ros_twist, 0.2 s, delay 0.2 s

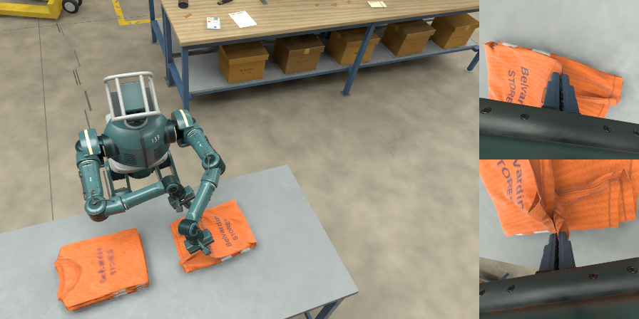R 381 139 913, 11 40 -91, 2 -92 -40, 3. L 614 137 910, 15 36 -92, 2 -93 -36, 2. Base. Camera 1296 -151 2407, -57 32 -76, 39 92 9

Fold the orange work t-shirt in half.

right_twist: {linear: {x: 0.000, y: 0.000, z: 0.000}, angular: {x: 0.00, y: 0.00, z: 0.00}}
right_gripper: {position: 0.001}
left_twist: {linear: {x: 0.000, y: 0.000, z: 0.000}, angular: {x: 0.00, y: 0.00, z: 0.00}}
left_gripper: {position: 0.001}
cmd_vel: {linear: {x: 0.004, y: -0.059}, angular: {z: 0.00}}
